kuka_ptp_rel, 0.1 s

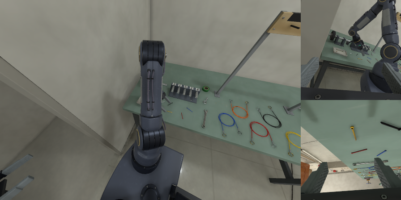R joints 50 24 -13 114 -48 67 -21, 60 -502 881, -75 4 -66, -5 -100 0, 80. L joints 19 32 10 101 51 89 69, 407 90 1082, -25 -97 -7, -91 21 35, 110. Torso joints 504. Camera 3 -69 1510, 25 -55 -80, -91 -41 0

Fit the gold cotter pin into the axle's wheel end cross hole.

R: PTP_REL {A1 0.03, A2 1.07, A3 -0.16, A4 0.04, A5 -1.13, A6 -1.06, A7 0.67}
